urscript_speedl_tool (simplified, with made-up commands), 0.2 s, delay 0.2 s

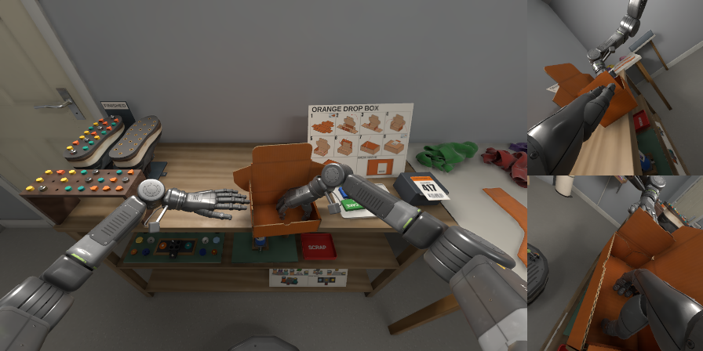R 105 592 415, 0 100 0, -100 0 8, 56, tips 16 11 124, 21 84 125, 4 81 125, -13 85 121, -27 87 109. L -134 558 381, 44 90 5, -89 44 -11, 30, tips 55 -104 74, 26 -144 96, 4 -153 102, -17 -145 98, -40 -123 85. Base. Head 0 42. Camera 1408, 0 69 73, 100 0 0

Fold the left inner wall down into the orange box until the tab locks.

right: speedl(in_tool([0.000, 0.000, 0.000, 0.00, 0.00, 0.00]), a=5)
right: rq_move(100)
right: set_thumb([0.000, 0.000, 0.000])
right: set_index([0.000, 0.000, 0.000])
right: set_middle([0.000, 0.000, 0.000])
right: set_ring([0.000, 0.000, 0.000])
right: set_little([0.000, 0.000, 0.000])
left: speedl(in_tool([0.000, 0.000, 0.000, 0.00, 0.00, 0.00]), a=5)
left: rq_move(175)
left: set_thumb([0.000, 0.000, 0.000])
left: set_index([0.000, 0.000, 0.000])
left: set_middle([0.000, 0.000, 0.000])
left: set_ring([0.000, 0.000, 0.000])
left: set_little([0.000, 0.000, 0.000])
set_base([0.000, 0.000, 0.00])
set_head([0.00, 0.00])
